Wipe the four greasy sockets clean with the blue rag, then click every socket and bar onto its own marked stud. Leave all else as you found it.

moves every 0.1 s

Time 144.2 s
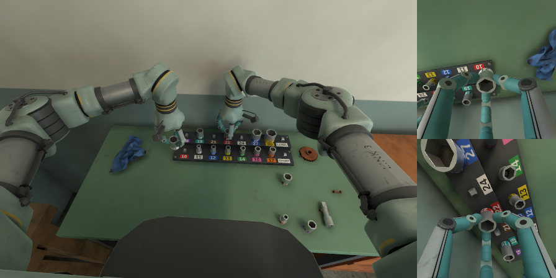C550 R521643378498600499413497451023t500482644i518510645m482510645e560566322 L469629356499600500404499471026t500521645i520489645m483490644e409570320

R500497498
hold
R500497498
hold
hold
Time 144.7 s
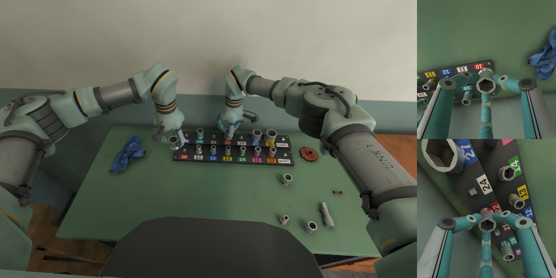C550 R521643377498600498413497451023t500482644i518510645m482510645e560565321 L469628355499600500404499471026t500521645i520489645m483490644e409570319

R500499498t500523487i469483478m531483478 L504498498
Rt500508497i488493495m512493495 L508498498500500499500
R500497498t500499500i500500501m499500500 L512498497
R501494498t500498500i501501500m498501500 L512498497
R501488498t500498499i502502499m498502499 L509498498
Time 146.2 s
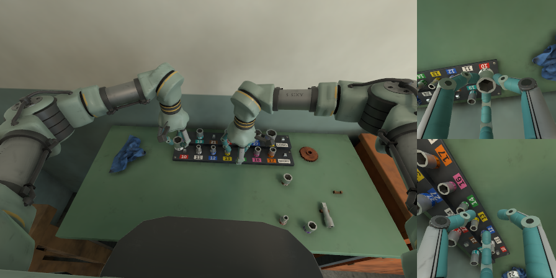C550 R526636343499600500413499451046t500469646i527515646m473516646e587558316 L473628354500600500404500471026t500521645i519489645m483490644e411571320

R512499424
R512499424
R512499425
R511499426500499499500e517504491
R511499428e512505493
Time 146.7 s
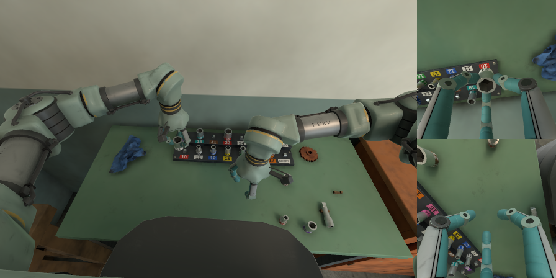C550 R531636311499600501413500451046t500469646i527515646m473516646e599560310 L473628355500600500404500471026t500521645i519489645m483490644e411571320

R509498440e508505495
R507498455e506506496
R504499473e502504498
hold
hold
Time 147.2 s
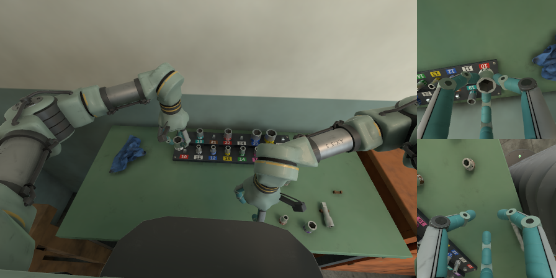C550 R533636299500600500413500451046t500469646i527515646m473516646e600562309 L473629355500600500404500471026t500521645i519489645m483490644e411571320

Lt500468479m532519476
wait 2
Li464527465
hold
R499499499 L499498498
hold
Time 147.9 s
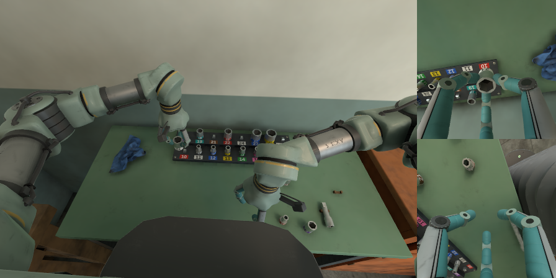C550 R533636300500600500413500450046t500469646i527515646m473516646e600562309 L473628355500600500404500471026t500521645i520489645m483490644e411571320

hold
hold
hold
B500494500
B500484500
B500470501
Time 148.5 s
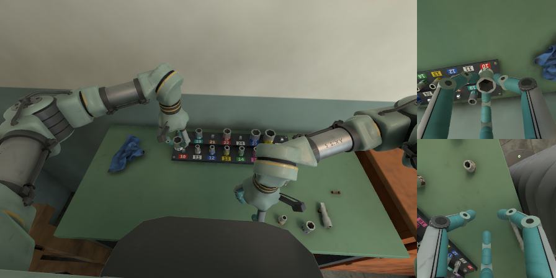C550 R534636299501600500413501450046t500469646i527515646m473516646e603562309 L474629354501600500404501471026t500521645i520489645m483490644e414571320

B501458501
B501447501
B501440501
B501436501
B501435501
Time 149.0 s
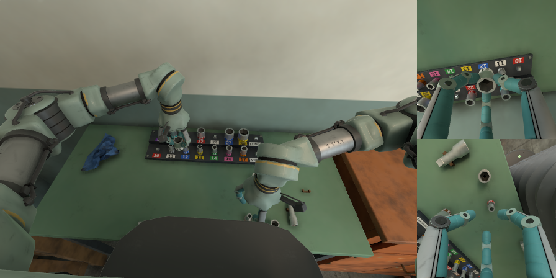C550 R533636300500600500413500451046t500469646i527515646m473516646e597562309 L473628354500600500404500471026t500521645i520489645m483490644e408571320

Li463527464m531520477 B501436501
B501440502
B501447501
B500457501
B500469500
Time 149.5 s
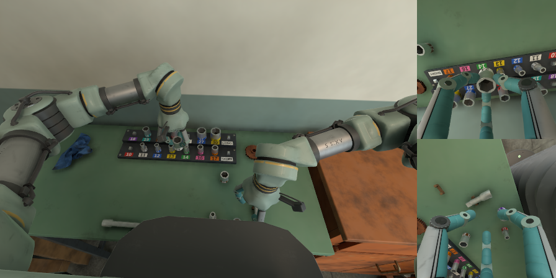C550 R531636300499600500413499451046t500469646i527515646m473516646e597562310 L472628354499600500404500471026t500521645i520489645m483490644e408571320

Lt501469480i464527465m531519477 B500482500
hold
hold
hold
Lt501468479m530519477
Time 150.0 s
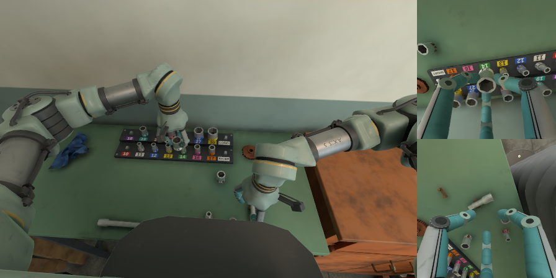C550 R533636300500600500413500450046t500469646i527515646m473516646e601562309 L473629354501600500404501471026t500522645i520489645m483490644e412571320

L504498499500500500500
hold
hold
L500498498i463527464
hold
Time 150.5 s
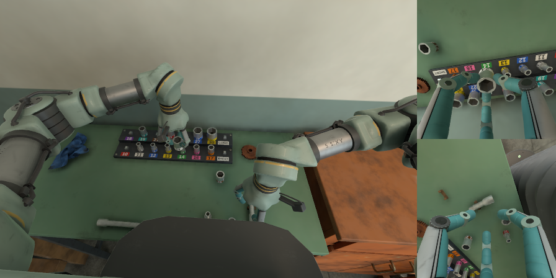C550 R532636300500600500413500450046t500469646i527515646m473516646e600562309 L473629354500600500404500471026t500522645i520489645m483490644e411571320

hold
hold
hold
hold
L501493503
